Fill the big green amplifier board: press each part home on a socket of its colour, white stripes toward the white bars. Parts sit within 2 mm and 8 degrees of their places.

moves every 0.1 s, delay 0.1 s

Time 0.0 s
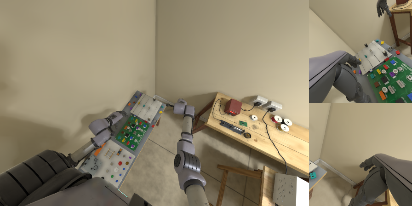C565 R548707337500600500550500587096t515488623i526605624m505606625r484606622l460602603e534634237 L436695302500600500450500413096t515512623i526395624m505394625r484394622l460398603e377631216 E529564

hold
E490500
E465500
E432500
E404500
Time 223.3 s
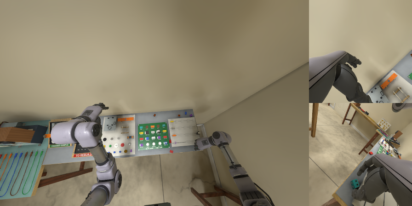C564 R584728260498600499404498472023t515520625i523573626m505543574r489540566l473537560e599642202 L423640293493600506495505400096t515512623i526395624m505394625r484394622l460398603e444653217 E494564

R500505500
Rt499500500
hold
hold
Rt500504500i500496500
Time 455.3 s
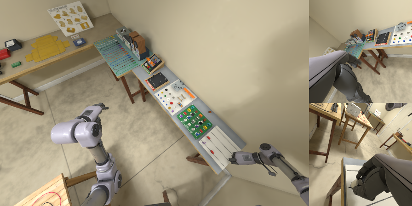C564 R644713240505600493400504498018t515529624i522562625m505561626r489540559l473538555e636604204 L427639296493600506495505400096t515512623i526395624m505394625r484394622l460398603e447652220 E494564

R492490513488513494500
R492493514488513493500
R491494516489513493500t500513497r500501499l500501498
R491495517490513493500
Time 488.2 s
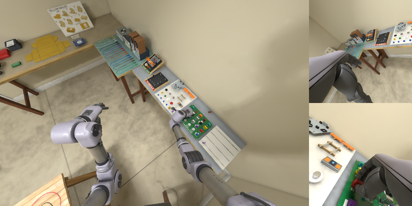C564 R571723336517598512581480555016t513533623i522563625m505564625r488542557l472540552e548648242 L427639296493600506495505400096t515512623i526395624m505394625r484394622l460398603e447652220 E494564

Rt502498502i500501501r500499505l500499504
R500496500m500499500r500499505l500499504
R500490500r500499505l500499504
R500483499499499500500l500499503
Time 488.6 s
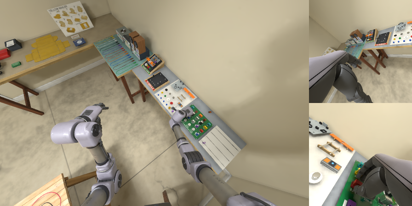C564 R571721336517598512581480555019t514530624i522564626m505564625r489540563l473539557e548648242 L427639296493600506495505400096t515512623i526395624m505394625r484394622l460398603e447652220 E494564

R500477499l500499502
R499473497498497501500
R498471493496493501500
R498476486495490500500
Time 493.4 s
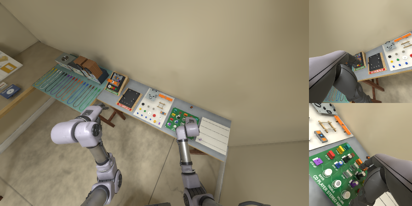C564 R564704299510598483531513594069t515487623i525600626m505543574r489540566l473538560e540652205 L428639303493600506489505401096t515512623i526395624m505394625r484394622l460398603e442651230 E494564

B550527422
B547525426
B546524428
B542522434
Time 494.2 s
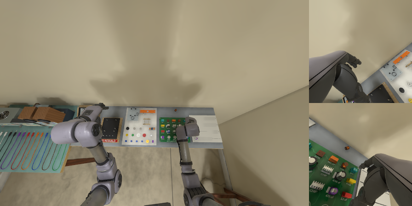C564 R567706294511598484527513596069t515487623i525600626m505543574r489540566l473538560e549654198 L431640293493600506493505400096t515512623i526395624m505394625r484394622l460398603e449653217 E494564

R501500500 B519511470
B513508480
B508505488
hold
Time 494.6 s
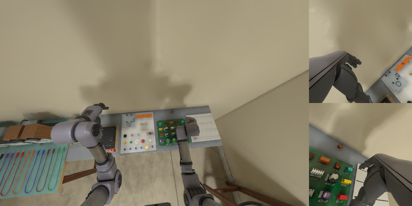C565 R563704298511598484525513596069t515487623i525600626m505543574r489540566l473538560e546652202 L427639295493600506494505400096t515512623i526395624m505394625r484394622l460398603e446651219 E494564

hold
hold
hold
hold
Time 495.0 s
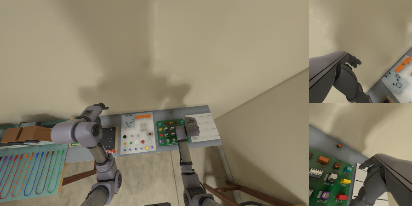C564 R566703299511598484526513596070t515487623i525600626m505543574r489540566l473538560e547651203 L429637297493600506493505400096t515512623i526395624m505394625r484394622l460398603e448650221 E494564

hold
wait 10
R499496502501496499500t500507502i500501500
R497492504502492499500t500511502i500497500
R494493508503489498500t500513501i500494500
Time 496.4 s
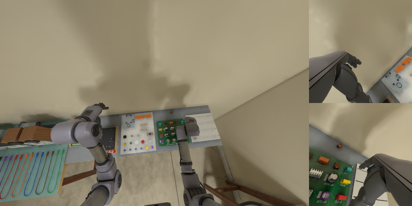C564 R565701300513598485522512597066t515491624i525601626m505543574r489540566l473538560e547651203 L429637297493600506493505400096t515512623i526395624m505394625r484394622l460398603e448650221 E494564

R491495512505486498500t500512500i499491500
R488497516505484498500t500510499i499491499
R487498519505483497500t499509500i499490500
R486499522505482497500t499510500i499490500
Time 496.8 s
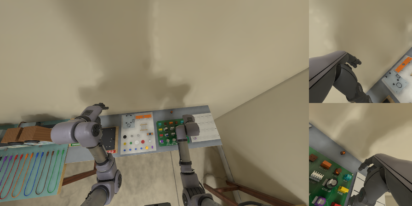C564 R562700305518598493504506600047t515505624i524590626m505543574r489540566l473538560e546651204 L429637297493600506493505400096t515512623i526395624m505394625r484394622l460398603e448650221 E494564

R486500523505482497500t500511500i499490500
R486501523505483498500t500510500i499490500
R485501523505483498500t500508500i499490500
R485502523506483498500t500507500i499494500
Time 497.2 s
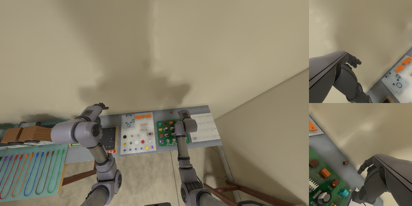C564 R556699315522597506478499597028t515518624i523578626m505543574r489540566l473538560e545651210 L429637297493600506493505400096t515512623i526395624m505394625r484394622l460398603e448650221 E494564

R486503523506483498500t500501500i499494500
R486504523505483497500t500503500
R486505523505483497500t500505499i499492498
R487509521505483498500t502522494i498478492m500500497r500500498l500500498
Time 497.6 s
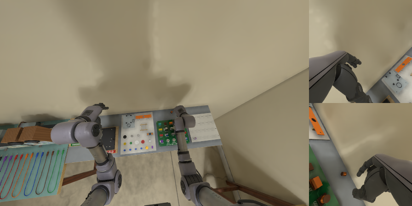C564 R550701326523595520453493588019t515523624i522569626m505543574r489540566l473538560e545651217 L429637297493600506493505400096t515512623i526395624m505394625r484394622l460398603e448650221 E494564

R489512518505483498500t500501500i500501500m500501500r500500501l500500501
R490517516505484498500m500500501r500500501l500500501
R491523513505485498500l500500501
R495528508504488498500
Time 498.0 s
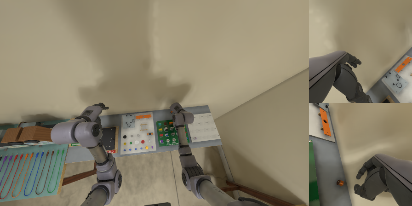C564 R544708336520592534430489570012t515528624i522566625m505543574r489540566l473538560e549650227 L429637297493600506493506400096t515512623i526395624m505394625r484394622l460398603e448650221 E494564

R499528503502493499500
R499524501501496500500
R500517500
R500509500
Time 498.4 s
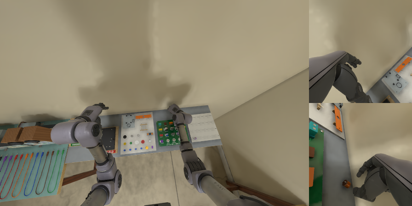C564 R543719338518591538423489563015t515526624i522568625m505543574r489540566l473538560e551650231 L429637297493600506493505400096t515512623i526395624m505394625r484394622l460398603e448650221 E494564

hold
hold
R500500500
R500501500
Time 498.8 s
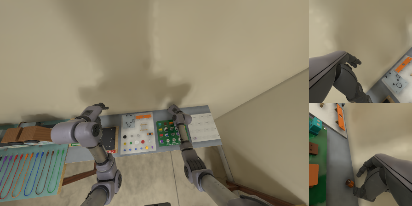C564 R543720338518591538423488562015t515525624i522568625m505543574r489540566l473538560e551649231 L429637297493600506493505400096t515512623i526395624m505394625r484394622l460398603e448650221 E494564

R500506499
R500512499
R500514500500500499500
R500511500
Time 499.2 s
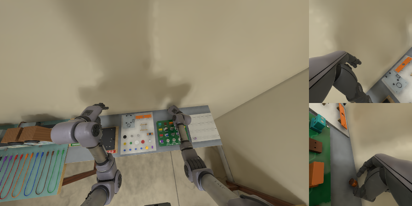C564 R543724338518591538423489563015t515525624i522568625m505543574r489540566l473538560e552649232 L429637297493600506493505400096t515512623i526395624m505394625r484394622l460398603e448650221 E494564

R499506499
R500502500
hold
hold
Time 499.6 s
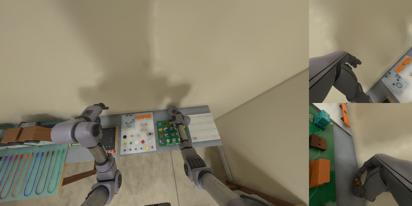C564 R543726338518591538423489563015t515525624i522568625m505543574r489540566l473538560e551649233 L429637297493600506493505400096t515512623i526395624m505394625r484394622l460398603e448650221 E494564

Rt500502500i500499500
Rt500505500i499496500
hold
Rt500504500i499495500
Rt500504500i499495500
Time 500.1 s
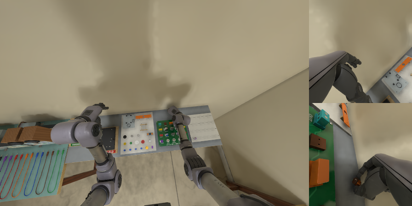C564 R543726338518591538423489563008t515530624i522564626m505543574r489540566l473538560e551649233 L429637297493600506493505400096t515512623i526395624m505394625r484394622l460398603e448650221 E494564

Ri499495500
Rt500504500i499495500
Rt501503499i500497499m500500499
Rt501507498i499493497m500500497r500500498l500500498
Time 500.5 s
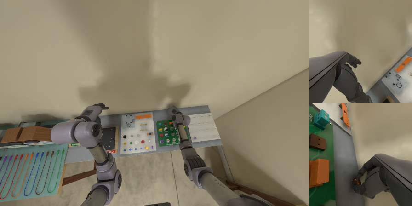C564 R543726338518591538423489563005t514532625i522561626m505543574r489540566l473538560e551649233 L429637297493600506493505400096t515512623i526395624m505394625r484394622l460398603e448650221 E494564

Rt501511496i499489495r500500497
R500499500m500500497r500500497l500500497
R500493500t502511497m500500497r500500497
R501487500500501500500t503511497m500500497r500500497l500500498
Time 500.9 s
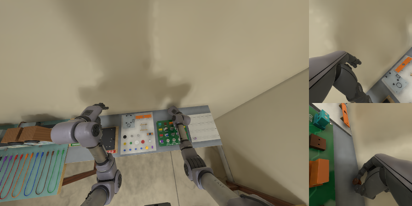C564 R543725338518590538423489562003t513533624i522559625m505543570r489540563l473538557e551649233 L429637297493600506493505400096t515512623i526395624m505394625r484394622l460398603e448650221 E494564

R504485498499504500500i499490497m500500497r500500497l500500498
R509487495499508500500
R517490490499511500500m500500497r500501497l500500498
R525493486499513499500
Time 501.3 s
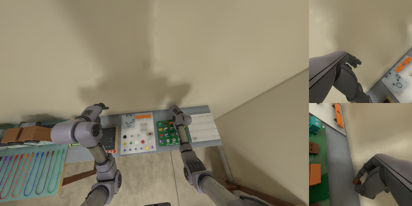C564 R546719336521591536428490569003t514533624i522560625m505543567r489540560l473538555e551650229 L429637297493600506493505400096t515512623i526395624m505394625r484394622l460398603e448650221 E494564

R534496483499515498500i499489496m500500497r500501497l500501498
R538497481499516499500
R542498478499516499500
R545499477499516498500t503511497m500501499r500502499l500501498
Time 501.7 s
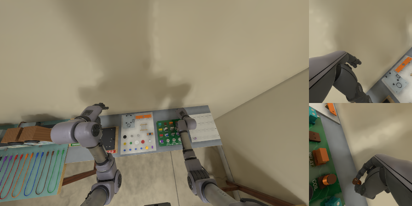C564 R564717326531591527448492585003t514533624i522560625m505543564r488542556l473538553e557652217 L429637297493600506493505400096t515512623i526395624m505394625r484394622l460398603e448650221 E494564

R544499477499516499500
R545499477499516499500
R545500477499516498500
R544501478499516498500
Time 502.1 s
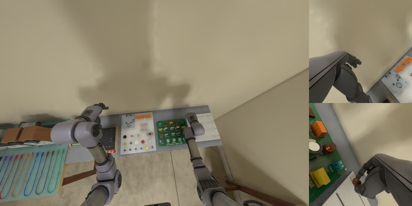C564 R584717315538591517471494595004t514533624i522560625m505544563r488543556l472539551e567652207 L429637297493600506493505400096t515512623i526395624m505394625r484394622l460398603e448650221 E494564

R542502479499516499500
R540502480499516499500
R534502483499515499500
R528503486499514499500
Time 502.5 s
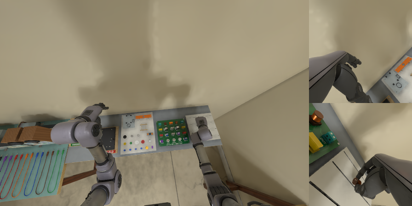C564 R602718306542591506494496600004t514533624i522560625m505544563r488543556l472539551e577650202 L429637297493600506493505400096t515512623i526395624m505394625r484394622l460398603e448650221 E494564

R520505490499512499500
R513508493499510499500
R506511497499506499500
R501512499
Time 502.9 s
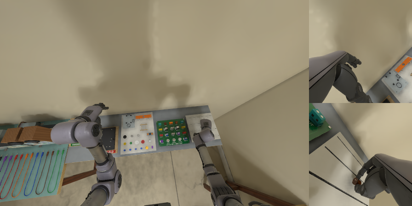C564 R608720302543590499508497600004t514533624i522560625m505544563r488543556l472539551e579649203 L429637297493600506493505400096t515512623i526395624m505394625r484394622l460398603e448650221 E494564

R499508500500500500500
hold
hold
R500500500
Rt503508498i499492497l500501500
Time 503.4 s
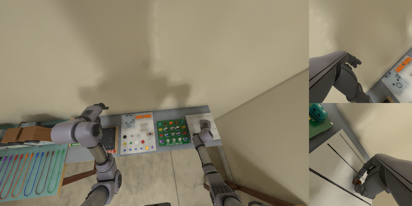C564 R608723302543590499508498600004t514533624i522559625m505544563r488543556l472539551e578650204 L429637297493600506493505400096t515512623i526395624m505394625r484394622l460398603e448650221 E494564

Rt501503499i500497499
Rt500499500i500501500l500499500
Rl500499500
Ri500501500
